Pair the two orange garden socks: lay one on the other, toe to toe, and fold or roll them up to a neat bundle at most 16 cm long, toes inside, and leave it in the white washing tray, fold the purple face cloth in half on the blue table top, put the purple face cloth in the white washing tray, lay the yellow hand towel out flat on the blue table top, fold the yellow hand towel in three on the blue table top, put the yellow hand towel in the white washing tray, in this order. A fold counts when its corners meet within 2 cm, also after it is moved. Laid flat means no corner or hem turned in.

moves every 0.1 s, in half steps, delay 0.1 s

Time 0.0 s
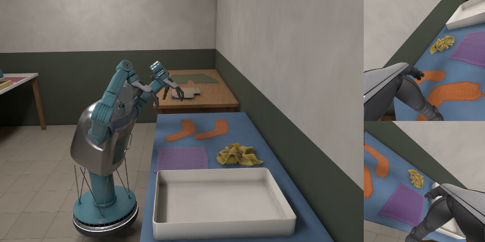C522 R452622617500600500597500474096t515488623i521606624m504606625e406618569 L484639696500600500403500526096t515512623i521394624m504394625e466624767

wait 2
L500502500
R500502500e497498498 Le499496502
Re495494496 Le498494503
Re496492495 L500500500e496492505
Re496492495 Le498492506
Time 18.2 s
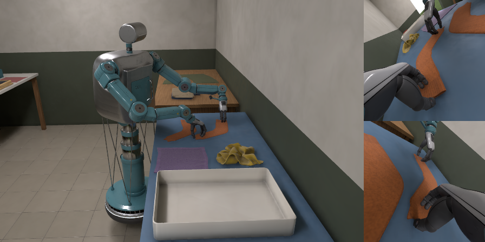C522 R524696675502600501589498546035t514520624i521571625m504571625e438638634 L573696744501600498491503600035t515479624i521429625m504429625e505636773

R506506502m500496500 L500506493t500496500i500504500
R506506502t500505500i500497500m500496500 L500506493t500495500i500504500m500505500
R508506503t500505500i500497500m500496500 L500506493t500495500i500504500m500505500
R508506503t500506500i500497501m500496501 L500506493t500495500i500504500m500505500
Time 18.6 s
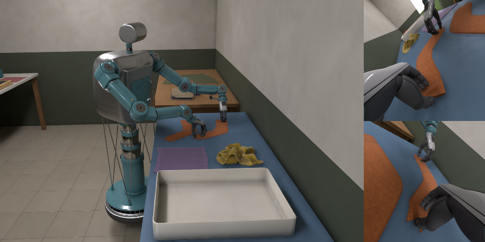C522 R525696675502600501589498546029t515522624i521566625m504566625e439638635 L573696743501600498491503600027t515476624i521434625m504435625e505636772

R508506503t500506500i500497501m500496501 L500506493t500494500i500504500m500505500
R506506502t500507499i500496500m500495500 L499508492t500494500i500504500m500505500
R506506502t500507500i500495500m500495500 L499508492t500494499i500504500m500505500
R506506502i500495500m500495500 L499508494t500493499i500504500m500505500
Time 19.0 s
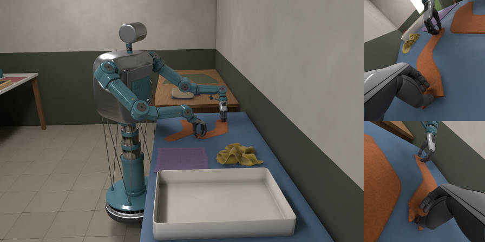C522 R527696676502600501589498546019t515527625i521561625m504560625e440638636 L573695742501600498491502600018t515473625i521439625m504441625e505636771

R504506501t500505500i500496500m500495500 L499508494t500493499i500504500m500505500
Rt500507499i500495500m500495500 Lt500495500i500504500m500505500
Rt500508499i500495500m500495500 Lt500496500i500503500m500505500
R500506500i500495500m500495500 Lt500496500i500503500m500504500
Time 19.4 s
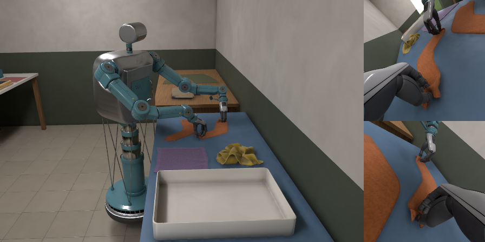C522 R528696677502600501589498546007t515532625i521555625m504554625e441637637 L573696740501600497491503600005t515466624i521445625m504447625e505636771

Rt500505500i500495500m500495500 Lt500494500i500503500m500505500
R498504499t500505500i500495499m500495500 L497504500t500494500i500504500
R494490501t500506500m500500499 L493490500t500492499i500504500
R489474502t500504499m500498499 L486474499t500496499i500505499m500500499
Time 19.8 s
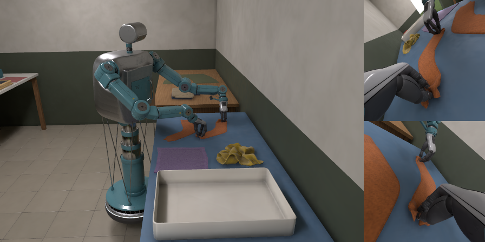C522 R528695677503600501589497546000t515536625i521550625m504550626e441637637 L573695740501600497491503600001t515465626i521448626m504451626e505636771

R488460503t502516494i499490496m500494497 L482462497t501489497m500504498
R489460502t503527488i498482492m501490495 L482462497t502477492i498512495m500508496
R494476501t505535483i497477488m501488494 L490476497t504466485i498519491m501512494
R500492500 Lt504463482i498522489m502513493
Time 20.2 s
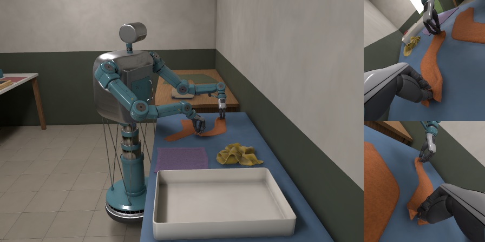C522 R525689677502600501589498546000t515538625i521548625m504549625e439637633 L570689740501600498491502600000t515463625i521449626m504451626e501641772

hold
Rm499488493
hold
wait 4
R485486494500498500500 L478486499500496500500
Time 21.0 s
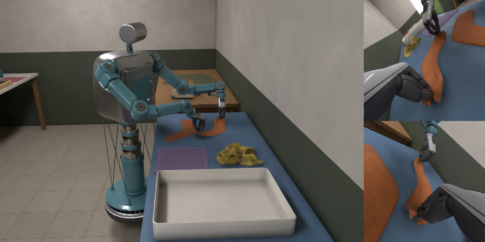C522 R525688677502600501589498546000t515538625i521547625m505549626e439636633 L569688740500600497491503600000t515462625i521449626m503454625e501641772

R471472488500494500500 L455470496500492500500
R458460483501490498500 L435460493498490499500
R451454478501488498500 L428456493497490500500
R448460476501486498500 L418464493499488502500e432546501
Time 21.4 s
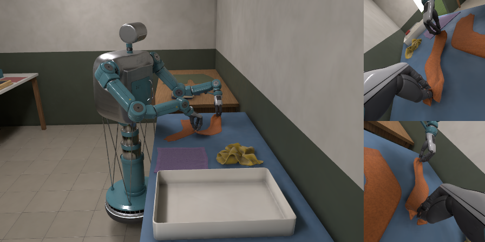C522 R520682675503600501587497550000t515538625i521547625m505549626e436636627 L561682739501600497486503599000t515462625i521449626m503454625e493648774

R445472473500486500500 L413472492499486502500e425544496
R442488474502486501500 L409486491497486500500e419540501
R441496475503486500500 L408496493497486500500e416532525
R441506478501486498500 L411506495499486502500e415526536
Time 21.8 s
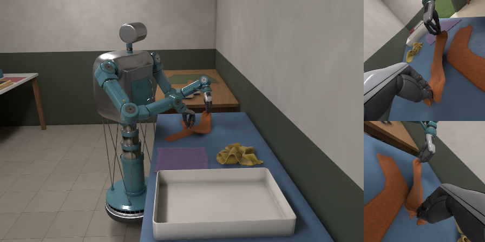C522 R507676669503600502580496559000t515538625i521547625m505549626e424635615 L540676737502600496475505597000t515462625i521449626m502454625e472659777

R440512483500488500500 L414512498499488502500e417518543
R443522489502492501500 L423522502499492502500e421510545
R446528499502494501500 L433528509e427500550
R451534505 L445534513500498500500e434496541
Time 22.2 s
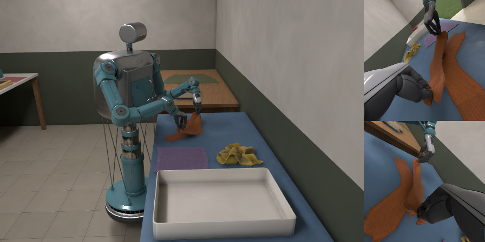C522 R495678666504600503576495565000t515538625i521547625m505549626e416636610 L524678737502600495468505595000t515462625i521449626m502453625e459662784

R454536511 L454538518e438498526
R456538515 L458538519
R456538515 L460536517e447490527
R460536513 L460536517e453484539
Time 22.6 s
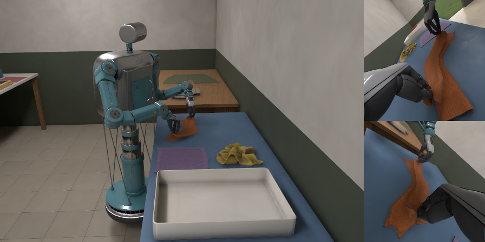C522 R485686668504600503575495566000t515538625i521547625m505549626e407639609 L514686740502600496467505594000t515462625i521449626m502454625e445661790

R463532512 L465532516e459484531
R477520508 L480520510
hold
hold
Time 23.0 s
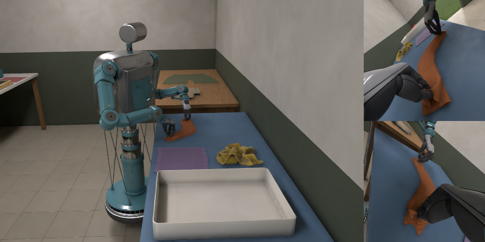C522 R478692671504600503575495566000t515538625i521547625m505549626e401641610 L507692743502600495467505594000t515462625i521449626m502454625e437658796

hold
R498500499t504529486i498484492m499492495 L498500503t504468486i498519491m502507496
R497500498t502508496i500503500m499508500 L498500506t502488494i500500498m501494499
R496500495t501482500i500526502m500523501 L498500506t500513499i500482500m501476501
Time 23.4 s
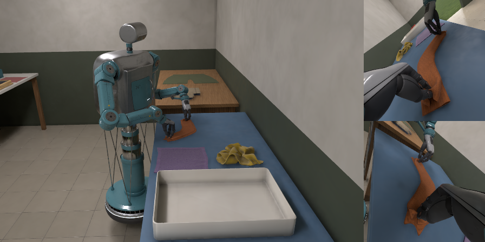C522 R478692671504600503575495566000t515539625i521547625m504549626e401641610 L507692744502600495467505594000t515462625i521449626m502453625e436658796

R496500495t501472501i500529501m501526501 L498500506t499522500i499477500m501473501
R495500496t500471500i500528499m501518499 L498500506t499525500i499477499m502479500
R495500496t500485500i500514499m500513499 L498500506t500513500i500489499m501489499
R495500496t500496499 L498500506t500504500m501496500
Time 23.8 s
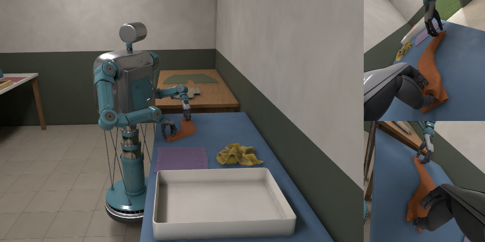C522 R477692670504600503575495566044t515516625i521576626m504574626e400641609 L506692745502600495467505594038t515479625i521426626m504427625e436658797

R495500494 L498500509
R487496488 L494496518
R480490483m500501500 L492490524500502500500
R494476495 L496476515498512499500
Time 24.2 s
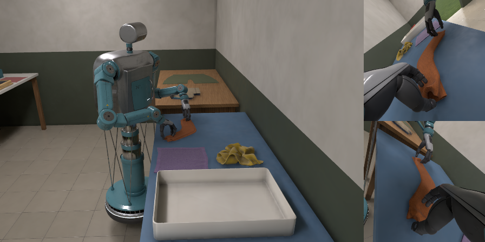C522 R475692668504600503575495566054t515512624i521582626m504581625e398640608 L506692747502600496467505594046t515484624i521423625m505423625e435657798

R513466510 L506466502497520500500
R525474516 L511474496499524502500
R524490515 L510490493500522500500
R513498510 L506498495500514500500
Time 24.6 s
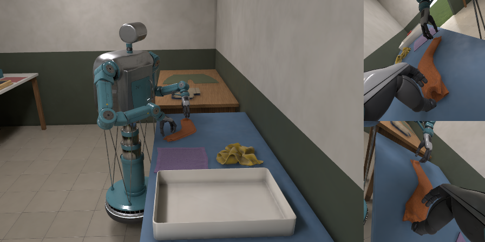C522 R477687669504600503575495566055t515512624i521582626m504582625e400639607 L506687749501600494479506598046t515484625i521423625m505423625e440655803

hold
hold
hold
R500512500 L500514500
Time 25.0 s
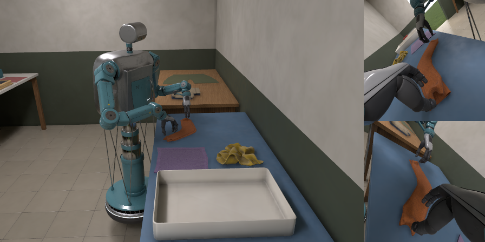C522 R478686670504600503575495566055t515512624i521582626m504582625e402639608 L507686748501600494485506599046t515484625i521423625m505423625e443655804

R500524500 L500526500
R500530500 L500530500
R498530499 L500528500e488506489
R498530499 L499530502
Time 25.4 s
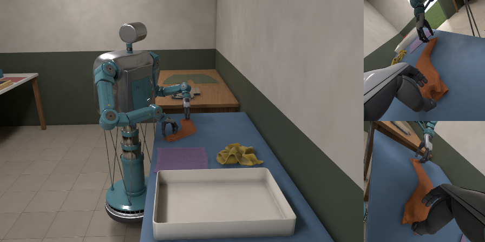C522 R478690670504600503575495566055t515512624i521582626m504582625e401641609 L507691748501600494485506599046t515484625i521423625m505423625e442655803

R498528499 L500528500
R500518500 L500516500
hold
Lm499500500
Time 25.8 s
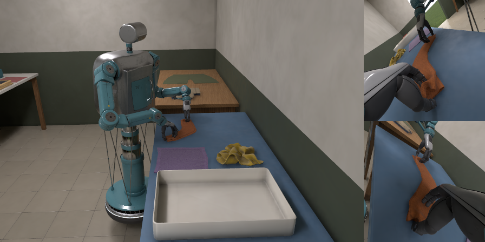C522 R478695670504600504575495566055t515512624i521582626m504582625e401642611 L507695748501600494485506599046t515484624i521423625m505423625e441656802

hold
Lt500499500i500500501
Rt500503500i500497499m500497500 L500506500t500496500i500502501m500503500
R502504501t500505500i500495500m500495500 L501506498t500495500i500505500m500505500
R503504502i500495500m500495500 L501506496i500506500
R505504504t500505500i500495500m500495500 L500506493t500495500i500506500m500505500
R505504504t500504500i500495500m500495500 L500506493t500495500i500506500m500505500
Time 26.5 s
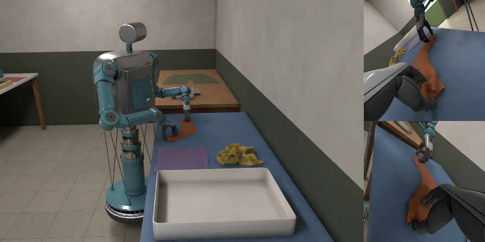C522 R478695670504600504575495566049t515514624i521578625m504578625e401642611 L507695748501600495485506599041t515483625i521427626m504427625e441656801

R505504504t500504500i500495500m500495500 L500506493t500495500i500506500m500505500
R503504502t500504500i500495500m500495500 L500506493t500494500i500506500m500505500
R503504502t500504500i500495500m500495500 L500506493t500494500i500506500m500505500
R506504502t500504500i500495500m500495500 L500506493t500493499i500507499m500505500
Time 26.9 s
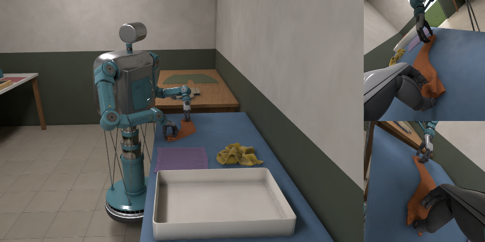C522 R479695671504600504575495566040t515518624i521572625m504573625e402643612 L507695746501600494485506599032t515480625i521433626m504433625e442657801

R506504502t500504500i500495500m500495500 L499506494t500493499i500507499m500505500
R503504502t500504500i500495500m500495500 L501506496t500494500i500506500m500505500
R503504502t500504500i500495500m500496500 L501506496t500496500i500505500m500504500
R503504502t500504500i500494500m500495500 L501506496t500496500i500506500m500504500
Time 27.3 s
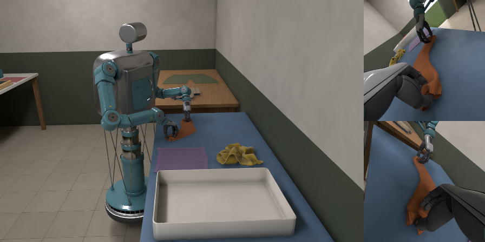C522 R481695672504600504575494566030t515522624i521567626m504567625e403643612 L507695745501600494485506599018t515472624i521440626m504439625e442657800

R505504504t500504500i500494500m500495500 L501506496t500495500i500506500m500504500
R505504504t500505500i500494500m500496500 L501506496t500495500i500506500m500504501
R504504501t500505500i500494499m500495500 L500506497t500495500i500507499m500504500
R504504501t500505500i500493499m500496500 Lt500494500i500507498m500505500
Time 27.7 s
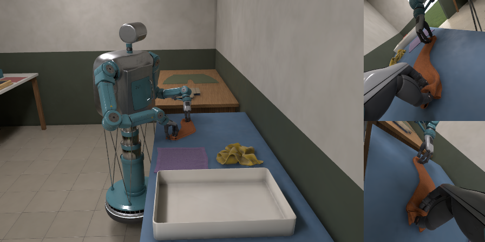C522 R482695673504600504575494566020t515526624i521560626m504561625e404643613 L507695743501600494485506599008t515468625i521446626m504444625e443657799

R503504502t500505500i500494500m500496500 Lt500493499m500505500
R502504501t500505500i500495500m500496500 Lt500497499i500502499m500505500
Rt499505500i500494500m500496501 Lt501495499m500501500
Rt499506500i500493499m500496500 Lt502483495i498509497m500504498
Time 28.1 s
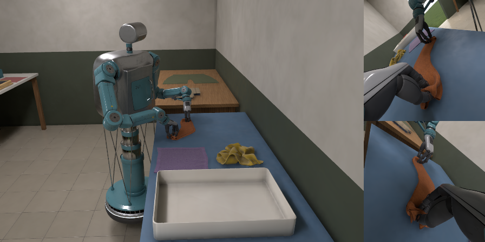C522 R483695674504600504575494566009t516532625i521555626m504557625e405644614 L507695743501600494485506599004t515468625i522449626m504448626e443657799

Rt500506500i500493498m500495500 Lt503471489i498517493m501507495
R500504500t500508499m500494499 L499504502t505464484i497523489m501511494
R503492502t500503499i499497499m500494499 L501492496t505464483
R508478506t500511497i498494498m500497498 L503478490
